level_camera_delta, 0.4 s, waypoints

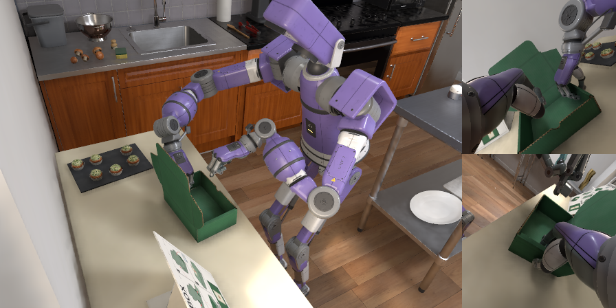R -123 888 980, -1 100 2, 54 2 -84, 5, tips 15 37 123, 21 56 124, 4 57 123, -12 62 121. L -16 783 924, -34 93 -15, 84 38 39, 0, tips 31 -54 86, 17 -54 126, 6 -45 81, -10 -40 77. Base. Camera 1772, 3 60 80, 100 -5 0

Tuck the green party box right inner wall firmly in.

R500504500500500500495t500509497i500494498m500496498r500500500 L490504512500501499500t491509495i500506499m500502494r500500490 B500500500
